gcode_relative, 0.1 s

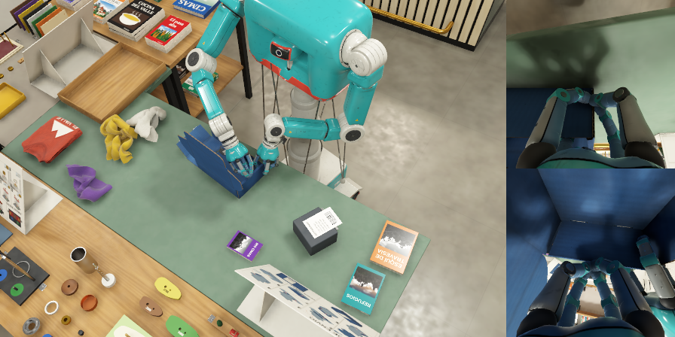R 439 113 84, 8 66 -75, -80 49 35, 0, tips 0 -3 122, 5 0 121, 0 5 124, -6 0 124. L 356 112 27, 34 1 -94, -70 67 -24, 4, tips 0 6 114, 8 0 117, 0 -12 120, -14 0 120. Base. Camera 994 894 1501, -34 -46 -82, -72 69 -8

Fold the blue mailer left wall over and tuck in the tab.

T2 G91 G1 X0.0 Y0.0 Z0.0 A0.0 B0.0 C0.0 S0.0
T2 M100 (thumb) 0.0 2.0 0.9
T2 M100 (index) 2.4 0.0 2.4
T2 M100 (middle) 0.0 -2.9 2.5
T2 M100 (ring) -3.0 0.0 2.5
